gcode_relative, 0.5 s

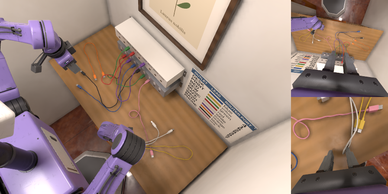R 375 -19 45, 28 -10 -96, -33 -94 0, 40. L 352 200 528, 17 0 -99, 0 100 0, 27. Base. Camera 290 -302 1220, 26 31 -91, 78 -63 1

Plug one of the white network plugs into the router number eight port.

T1 G91 G1 X-4.5 Y-4.7 Z35.8 A1.2 B2.8 C-5.0 S47.6
